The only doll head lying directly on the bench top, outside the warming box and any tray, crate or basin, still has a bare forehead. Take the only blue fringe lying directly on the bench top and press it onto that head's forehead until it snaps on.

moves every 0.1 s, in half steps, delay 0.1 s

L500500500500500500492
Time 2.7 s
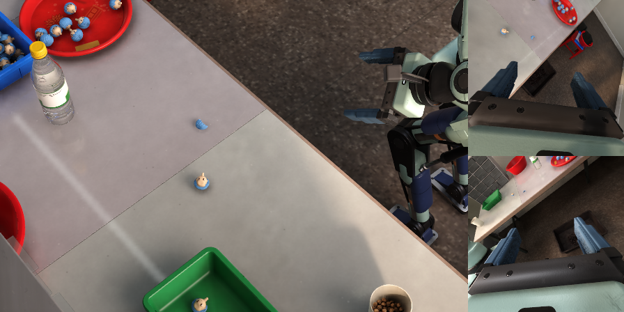C556 R591768629424541449460532586094e675700612 L545758462433558547529462588094e593690501

L490504506496502502500
L474512515490504504488
L447524531478510506500
L425536545464516509493
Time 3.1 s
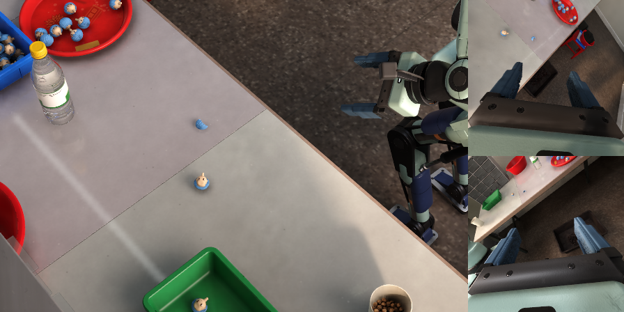C556 R591768629424541449460532586094e675700612 L542759464433558546530465589078e594690501

L405546556448526513500
L395554562434534515492
L391556564426540515500
L395556560420544512500
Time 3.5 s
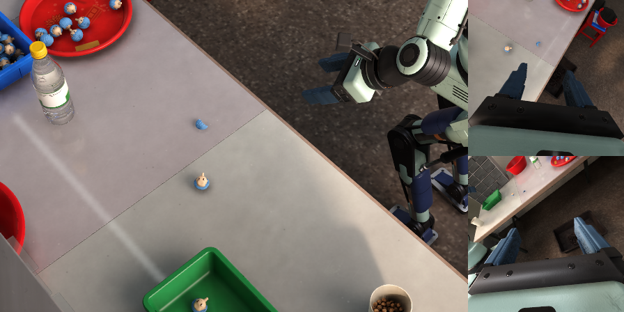C556 R591768629424541449460532586094e675700612 L525767473435567536547497588064e599689504

L403554554420548510500
L409552550418552506500
L413552544420554502500
L417552542422556498500
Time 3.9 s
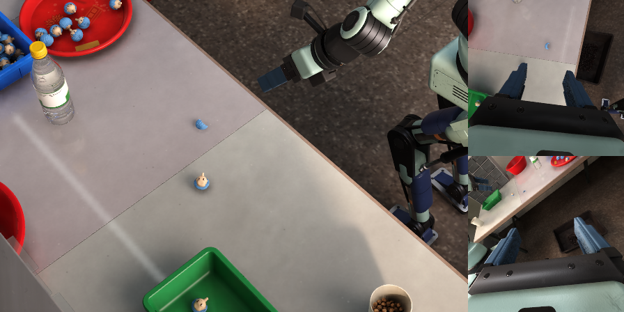C556 R591768629424541449460532586094e675700612 L508777483440577520569538562064e597689504

L425548537428554497500
L435544533436550493500
L443540527442546491500
L452538523450540491500
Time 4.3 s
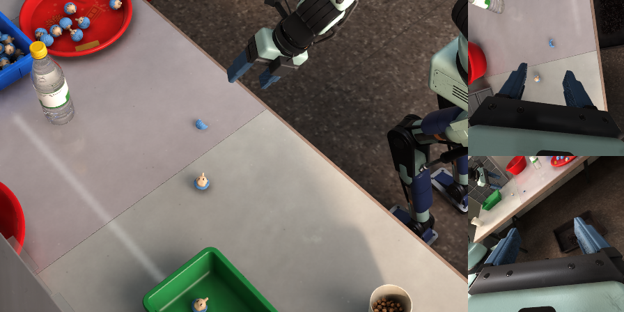C556 R591768629424541449460532586094e675700612 L496786490446584504583553516064e587691503

L458534519456536491500
L462532515462534489500
L462532515462536487500
L458540515456540483500
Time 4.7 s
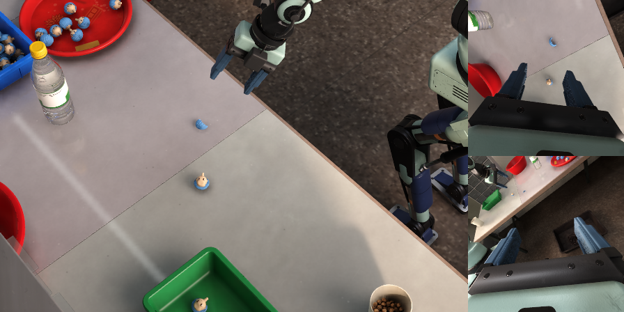C556 R591768629424541449460532586094e675700612 L489791493450587494586549487064e578695502

L452546517452546481500
L448560515446552477500
L444572513443558471500
L446584509449554471500
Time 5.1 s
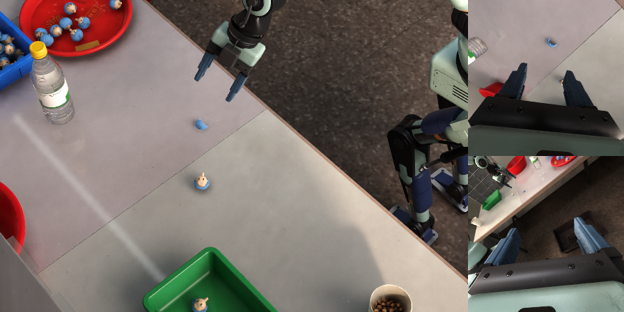C556 R591768629424541449460532586094e675700612 L480801496458589481581527448064e566703497

L452588505458544475500
L466578499474528483500
L480560498
L490536496
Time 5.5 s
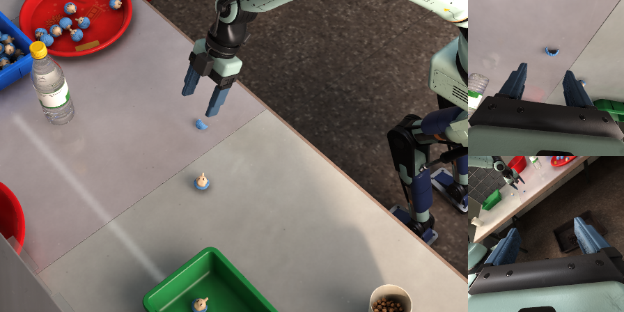C556 R591768629424541449460532586094e675700612 L472815497465588469567501426064e550718496

hold
L500506498
hold
hold
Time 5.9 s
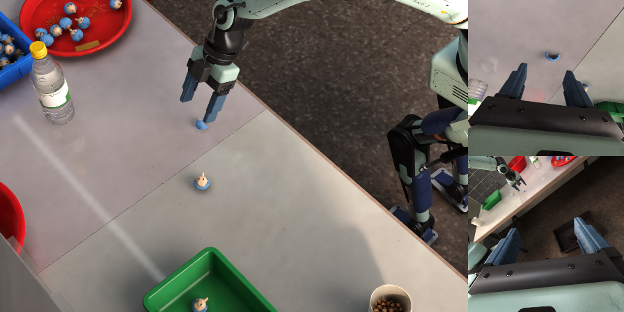C556 R591768629424541449460532586094e675700612 L471819497465588469567500425064e548721496

L502508496
L502520492500502500500
L502534488
L500540486500502500480
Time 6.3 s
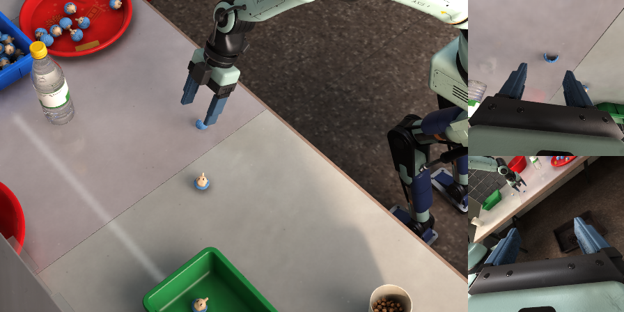C556 R591768629424541449460532586094e675700612 L471821496465588469566500425064e547721496

L498536490
L498528494
hold
hold
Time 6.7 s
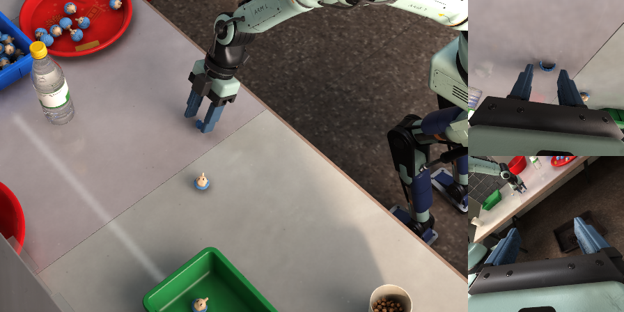C556 R591768629424541449460532586094e675700612 L471827494465588469566500425044e545725495

hold
L500500500
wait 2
L498502500
L498506500498498498500
L498510500
L500510500
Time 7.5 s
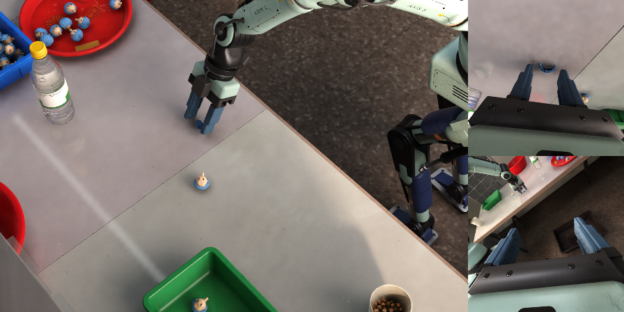C556 R591768629424541449460532586094e675700612 L471827494465588469566500425044e545725495

L500510500
L500500500
hold
hold
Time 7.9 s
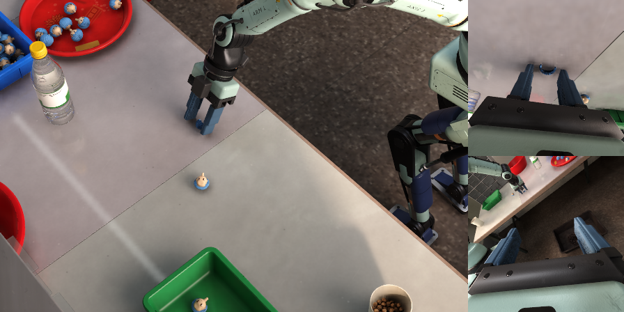C556 R591768629424541449460532586094e675700612 L471828494465588468566499425043e544726496

hold
hold
hold
L500500500500500500480
hold
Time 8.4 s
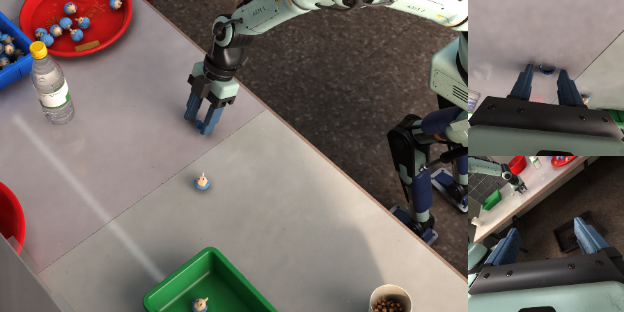C556 R591768629424541449460532586094e675700612 L471828494465588468566499425043e544726496

hold
hold
L500498498
L500494498500500500495
L500488500
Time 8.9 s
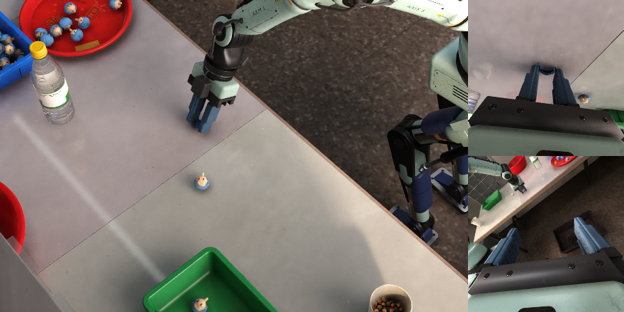C556 R591768629424541449460532586094e675700612 L471828494465588468566499425028e544726496

L500482500
L500480500
L500486500
hold
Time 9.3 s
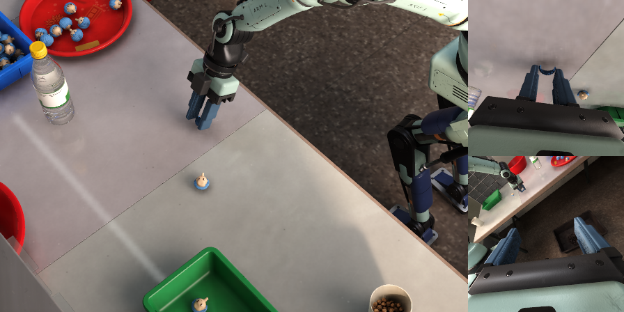C556 R591768629424541449460532586094e675700612 L471825494465588468566499425028e545724496

hold
L500498500500498500500
L500486492502494500500
L500474480504488500500
L503462454506476498500
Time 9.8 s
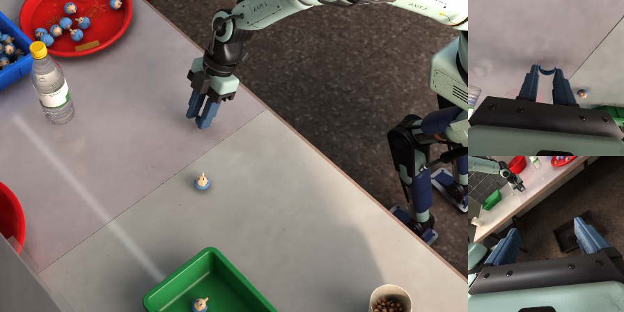C556 R591768629424541449460532586094e675700612 L471824494466588468567499426028e546724496

L505460430510462496500
L508466408510452492500
L508476394510444492500
L508488388508442492500
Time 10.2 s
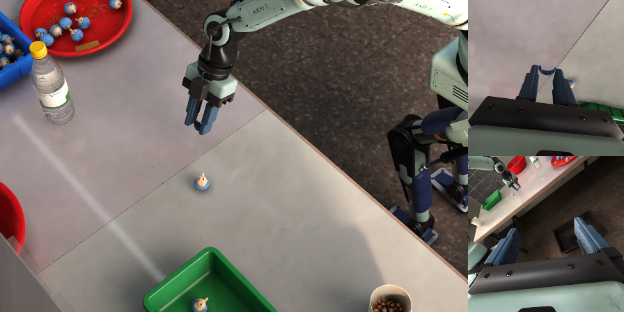C556 R591768629424541449460532586094e675700612 L472817483474591467580501441028e548722492

L508498386506444494500
L508504396504450496500e487544462
L508508410502458496500
L505510432500470498500
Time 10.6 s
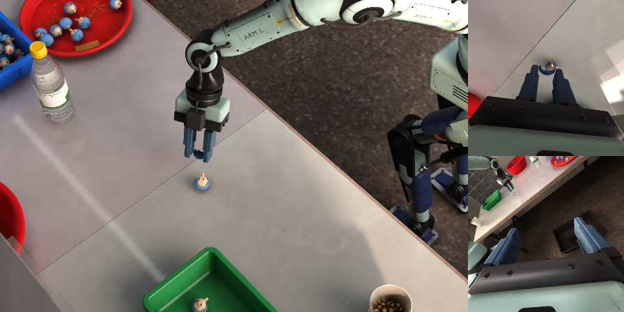C556 R591768629424541449460532586094e675700612 L473816464490593465596500471028e546728487

L503508454500482498500
L500506476
hold
hold
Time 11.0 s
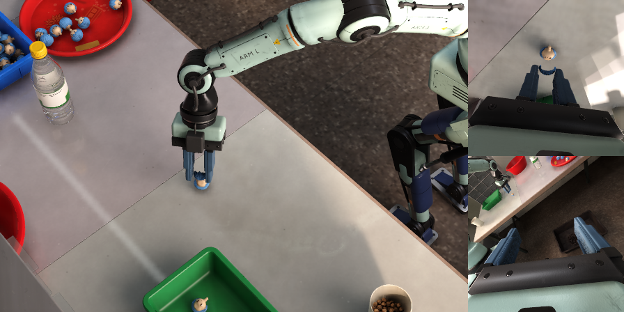C556 R591768629424541449460532586094e675701612 L474818454496593464599498485028e544733483

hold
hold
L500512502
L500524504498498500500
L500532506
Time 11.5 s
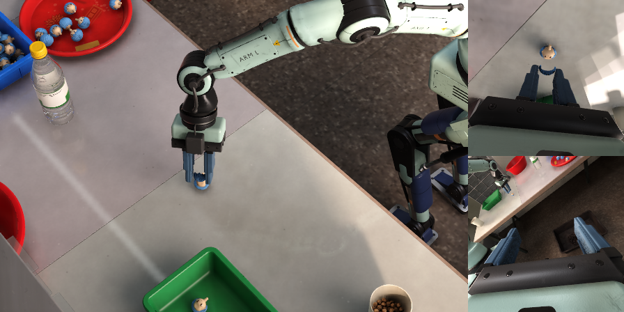C556 R591768629424541449460532586094e675701612 L474818454496593464599498485028e544734483

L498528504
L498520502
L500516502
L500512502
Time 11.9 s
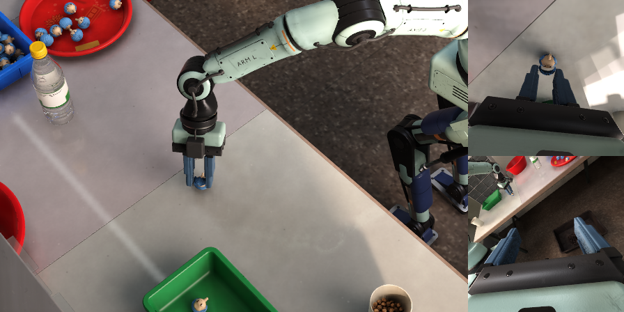C556 R591768629424541449460532586094e675701612 L473823455497593463599498486023e543736483

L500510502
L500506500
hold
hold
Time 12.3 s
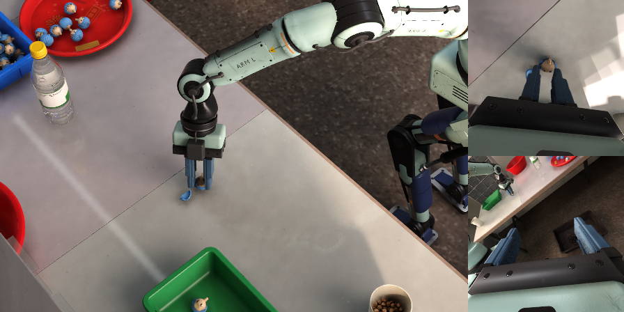C556 R591768629424541449460532586094e675701612 L473825455497593463599498486023e542737483

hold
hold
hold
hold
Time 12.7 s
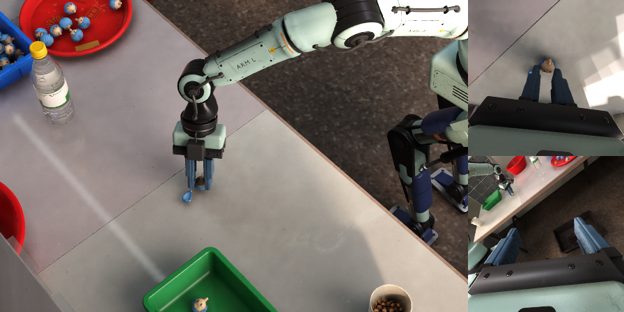C556 R591768629424541449460532586094e675701612 L473825455497593463599498486023e542737483

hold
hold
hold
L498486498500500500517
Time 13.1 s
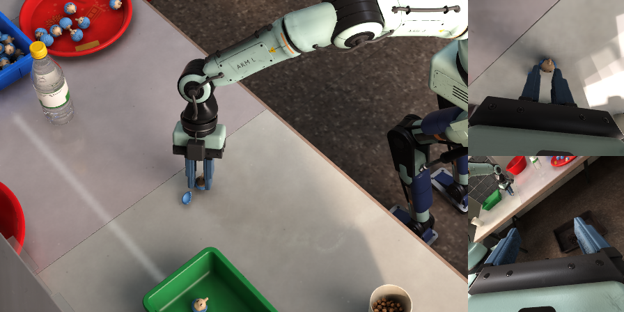C556 R591768629424541449460532586094e675701612 L473825455497593463599498486023e542737483

L492470494500500500540
L478458484500500500531
L469462473
L467474471
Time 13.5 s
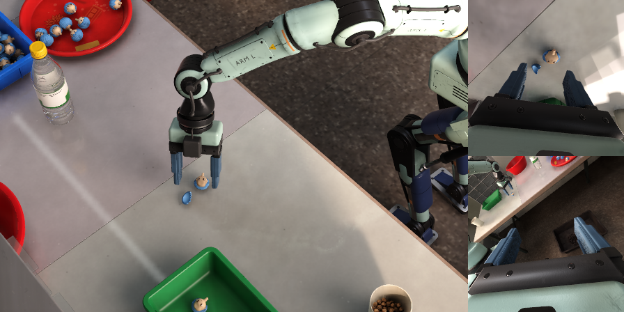C556 R591768629424541449460532586094e675701612 L471820453496593463599498486064e543737484

L470486475
hold
hold
hold
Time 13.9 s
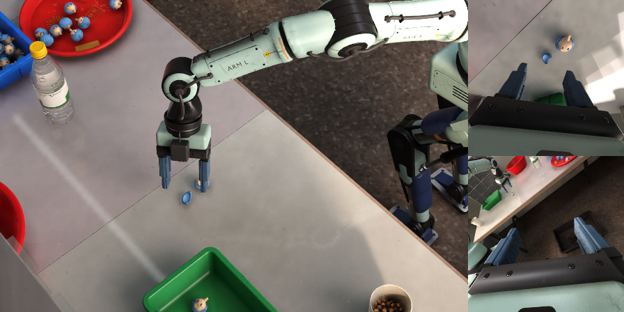C556 R591768629424541449460532586094e675701612 L467817450497593463599498486064e540743483

hold
L500500498504512502496
L500498496508526502494
L500498496514546504500
L500498498516562506500
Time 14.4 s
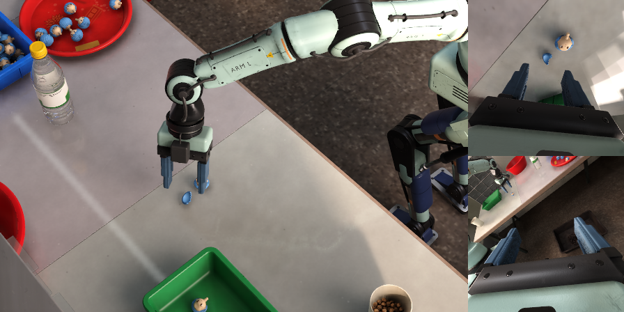C556 R591768629424541449460532586094e675701612 L467817449493594466597499477058e541741482

L500500498518576510500
L498498500516584516495e555466435
L498498500514588520500
L498498502510590524500
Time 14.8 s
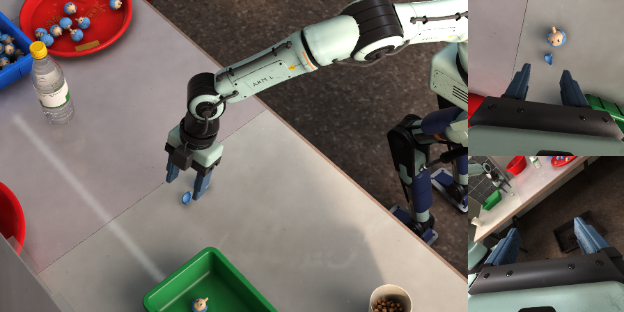C556 R591768629424541449460532586094e675701612 L467817449475595484577510436053e549734473

L498498502505588528500
L498500502501586532496
L498500500497584538500e568544407
L500500500495582542497
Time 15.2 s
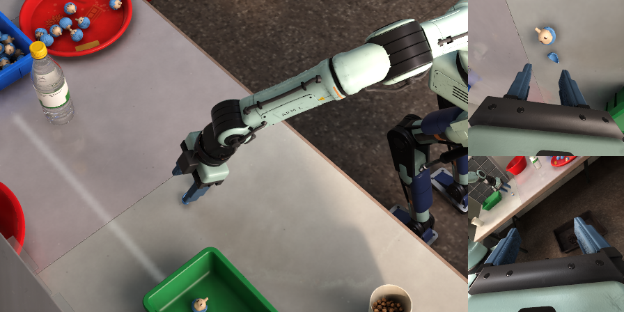C556 R591768629424541449460532586094e675701612 L466817450456589506531521407049e559734460

L500498498493574542500
L502498498491562538500
L502500496491546530500
L502500496494530522500
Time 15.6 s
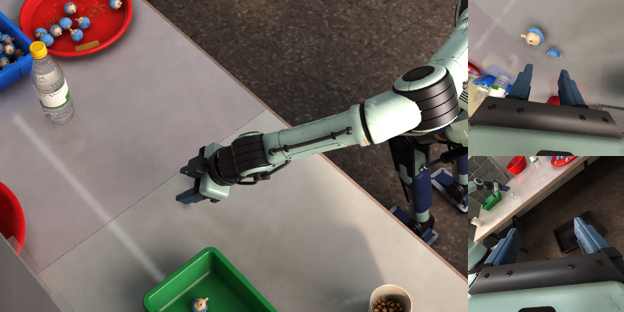C556 R591768629424541449460532586094e675700612 L466817449442577524484519403046e570746445

L500502498498516512500
L500500500500506506497
L500502502500502502497
hold
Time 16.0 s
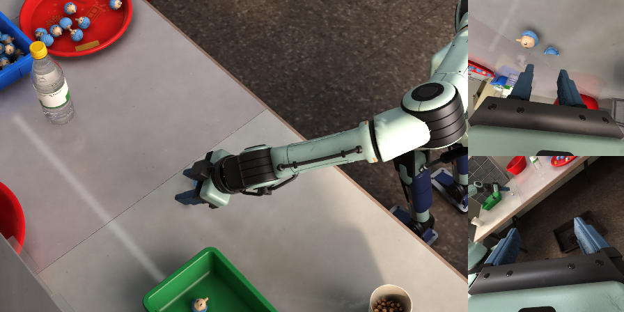C556 R591768629424541449460532586094e675700612 L467817449439573529473515405043e573752441

L500500500
hold
hold
L498506500500500500492
L496514502
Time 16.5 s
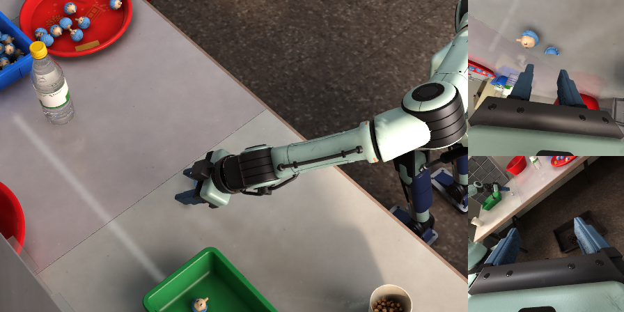C556 R591768629424541449460532586094e675700612 L467817449439573529473515405035e574752441

L492526504
L492532504
L492536502
L494536502
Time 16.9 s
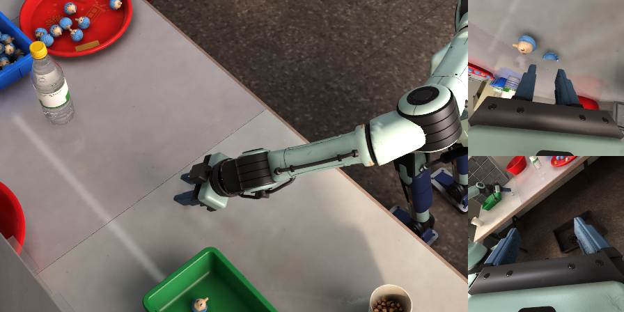C556 R591768629424541449460532586094e675700612 L465821449439573529473515405035e572754442

L496528502500502500500
L498520500
hold
hold
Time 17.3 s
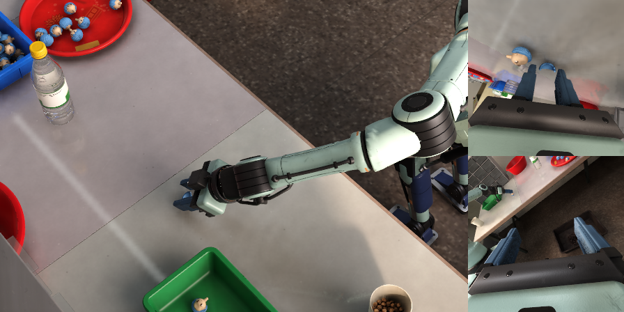C556 R591768629424541449460532586094e675700612 L465826450439573530472515405035e571758442

hold
L500500500500500500488
hold
hold
hold
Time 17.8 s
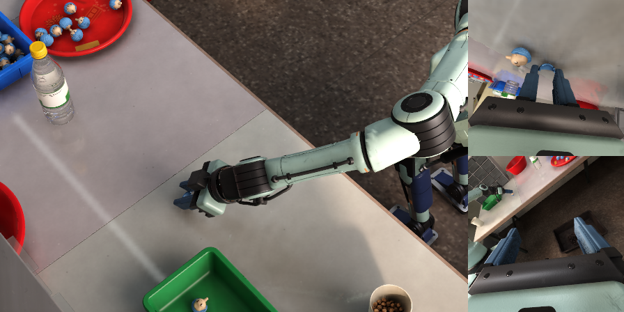C556 R591768629424541449460532586094e675700612 L465826450439573530472515405028e571758442

L500500500500500500495
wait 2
L500498500
L500494500
L500488500
L500486500
hold
L500494500
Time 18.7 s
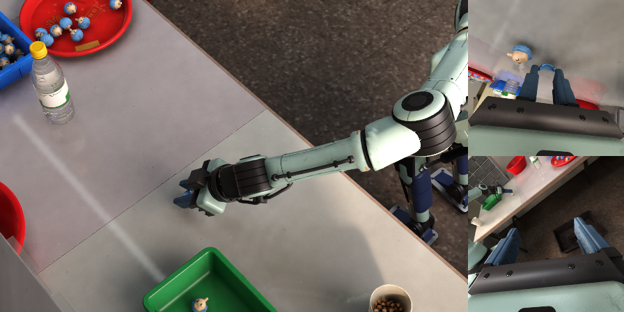C556 R591768629424541449460532586094e675700612 L465825450439573530472515405028e571757442

hold
hold
hold
L500492502
L500482504498500500500
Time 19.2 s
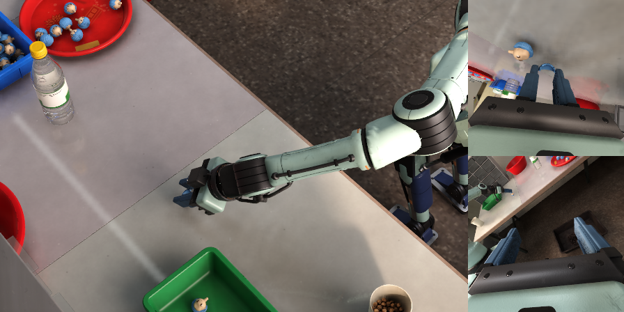C556 R591768629424541449460532586094e675700612 L465824450439573530472515405028e571757442

L502468510488502500500
L506462518476506502500
L508464524454514503500
L509476528436520501500
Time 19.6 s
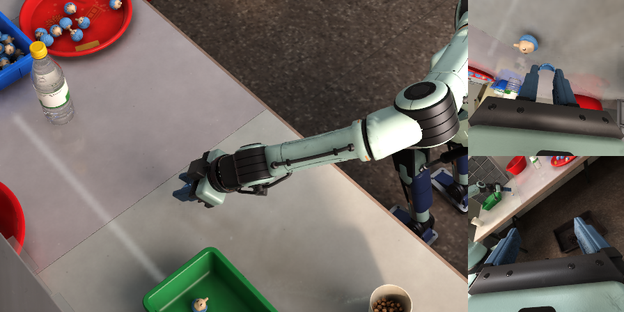C556 R591768629424541449460532586094e675700612 L465819451439575526471509405028e571751443

L509484530424524499500
L509490530420526494500e441374629
L511492526422526488500e437396645
L511492526422526484500e441424645
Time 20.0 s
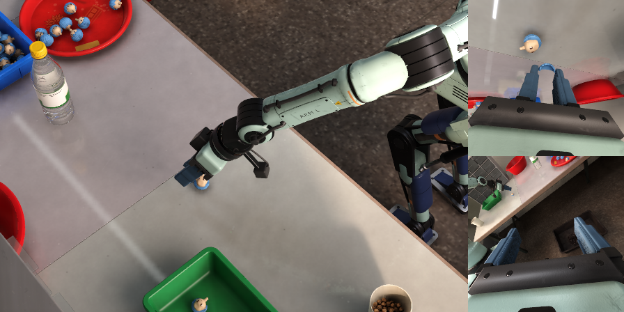C556 R591768629424541449460532586094e675700612 L466816456441581501458471414028e565729458

L512492524424524479500e449450631
L511494526424524475500e458474603
L511496526425524471500e465496573
L511500526427524467500
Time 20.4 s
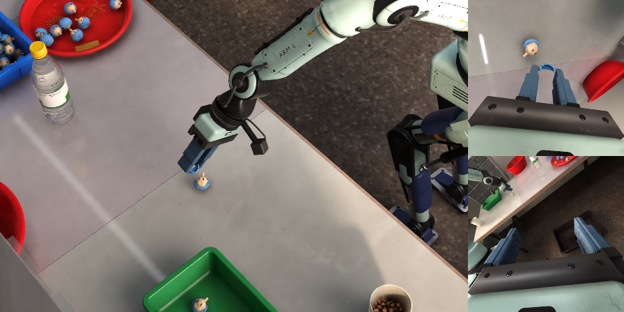C556 R591768629424541449460532586094e675701612 L469815461448581473441443443028e556718481

L511504526429522461500
L513508528431520457500
L513508530433520451500
L515512530437518447500
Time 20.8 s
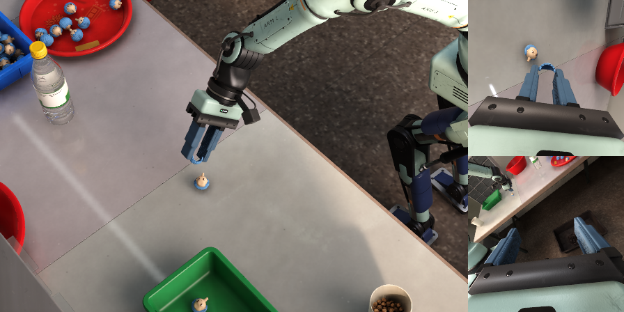C556 R591768629424541449460532586094e675701612 L471815466459573445422441479028e549722489

L515512532439516443500
L515516532443512441500
L515522534445510439500e449588551
L515528532451506439500e453596551
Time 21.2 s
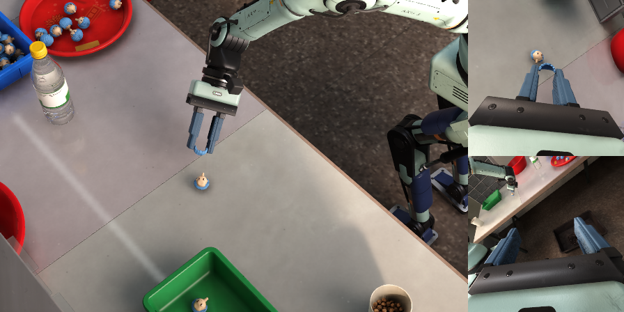C556 R591768629424541449460532586094e675701612 L473817471475559423406468507028e541732498

L513536528465504455500e463584541
L510540522480502476500
L506534514492500492500
L502526506
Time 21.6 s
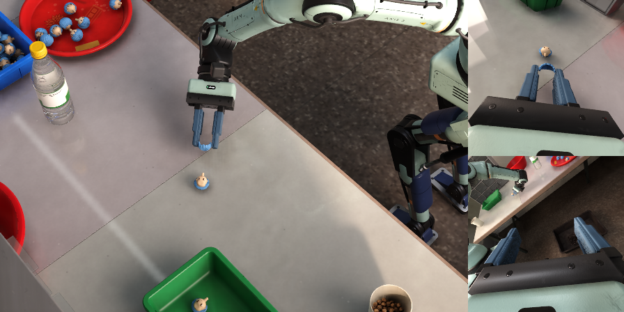C556 R591768629424541449460532586094e675701612 L476823476487545411401499514028e534747505

hold
L500506500500500500522
L500502500
hold
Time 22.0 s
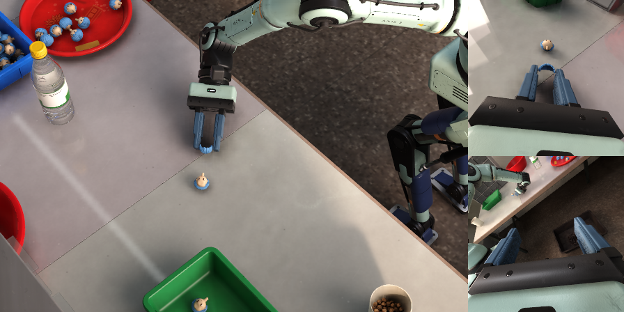C556 R591768629424541449460532586094e675701612 L476826477488544411401500513044e533750507

hold
L500500500502500500500
L500492500508500498500
L500484502518500498514
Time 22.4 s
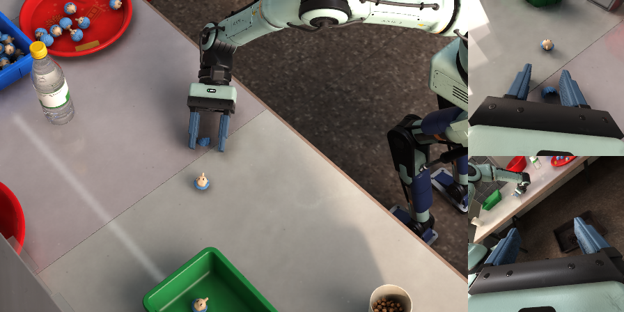C556 R591768629424541449460532586094e675701612 L476826477488544411401500513050e533750507

L500482502534500497500
L502484506550500493500
L502486508560500491500
L502488510564500491500
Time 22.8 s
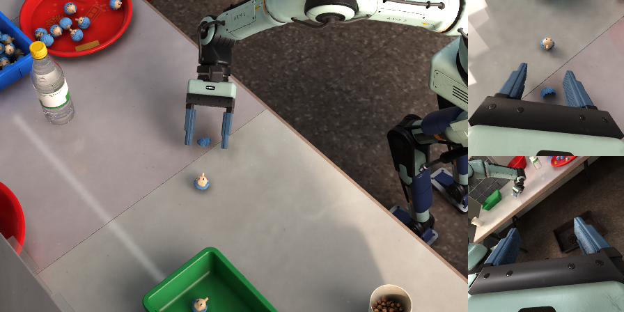C556 R591768629424541449460532586094e675701612 L476824478489559420401500513064e536742502

L500488510562500493500
L500488508560500493500
L500488506548500495500
L500490504534500497500
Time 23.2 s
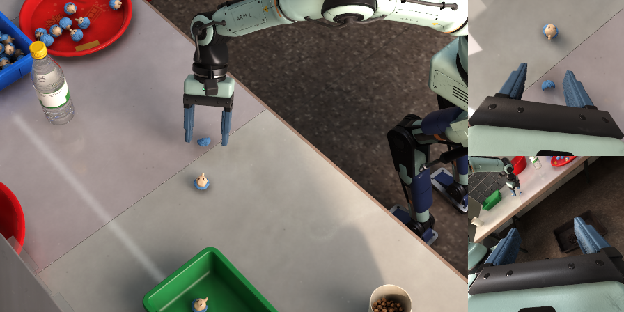C556 R591768629424541449460532586094e675701612 L476822479493585447401500514064e542733492

L500494504518500498500
hold
hold
hold
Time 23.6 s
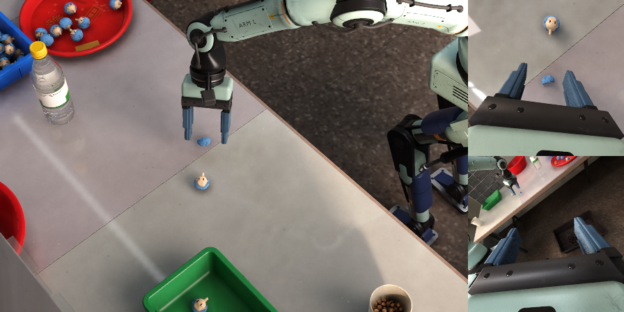C556 R591768629424541449460532586094e675701612 L476820480494592461401500514064e544731488

L496508506500484498500e488522500
L492516512500468498500e476542508
L490526516500448498500
L492532514500440500480
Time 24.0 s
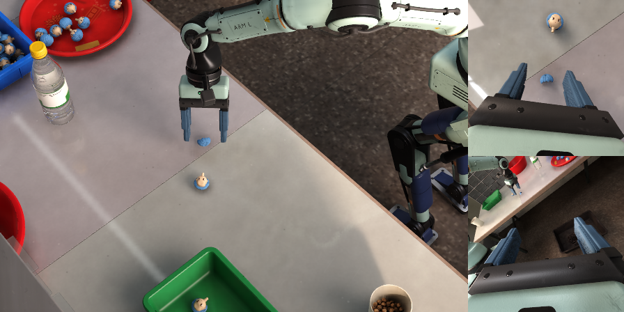C556 R591768629424541449460532586094e675700612 L475822481500592461400500502064e542734488

L496532508500452500500
L498526502
L500516498
hold
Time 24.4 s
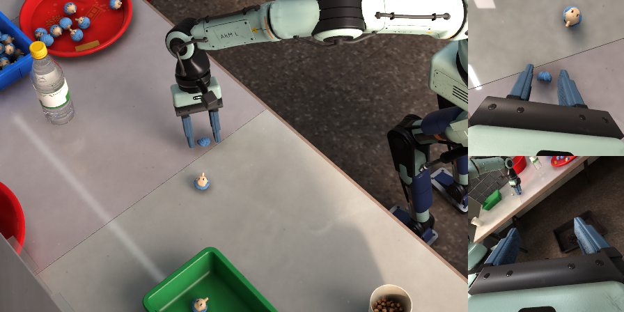C556 R591768629424541449460532586094e675700612 L475827482510592462403501477044e537744492

L500502500
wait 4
L500502502
L500504502498500500500
L500506502
